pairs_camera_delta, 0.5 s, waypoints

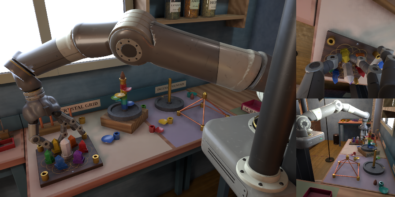R -338 154 782, 17 90 40, 67 -40 62, 18, tips 0 -21 176, 30 95 176, 0 20 178, -30 94 177. Camera 519, -1 -91 -42

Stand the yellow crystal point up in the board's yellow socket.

position x=-1 y=+2 z=+1 rotation rx=+0.0 ry=-0.1 rz=+0.0 grip=+5 thumb thumb_x=+0 thumb_y=-3 thumb_z=+0 index index_x=+0 index_y=+0 index_z=+0 middle middle_x=+0 middle_y=+4 middle_z=+0 ring ring_x=+0 ring_y=+0 ring_z=+0
